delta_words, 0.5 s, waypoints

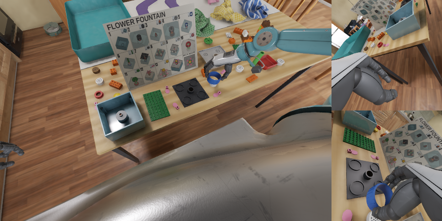R 229 467 421, 0 100 0, -93 0 36, 52, tips 15 13 124, 24 80 125, 7 80 125. L -515 469 58, 0 100 0, -44 0 -90, 10, tips 15 -29 124, 15 -64 126, 7 -43 74. Base. Camera 571, 0 89 46, 100 0 0

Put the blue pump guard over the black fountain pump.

R left 186 up 14 near 76 tipaway 0 close 15t501515498i499492499m500491498 L right 0 open 1t500500500i500500500m500500500 B500500500
